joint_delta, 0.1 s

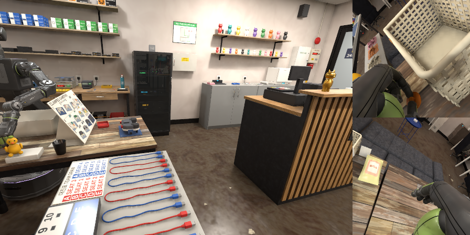R joints 142 24 -114 115 96 -69 87, 424 -45 1106, 0 0 -100, 100 0 0, 96, tips 15 -12 123, 21 106 124, 4 106 125, -13 107 122, -28 104 102. L joints 60 49 -69 59 61 -43 22, 631 429 773, 0 1 -100, -99 -13 0, 0, tips 17 -35 106, 19 -56 108, 6 -44 66, -10 -41 59, -22 -41 53. Torso joints 378. Base. Camera 1482 1250 1244, -94 9 -32, 8 100 4

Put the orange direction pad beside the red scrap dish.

L520525512541516463483500t500497499i500503499m500499500r500500500l500500500 B500500500
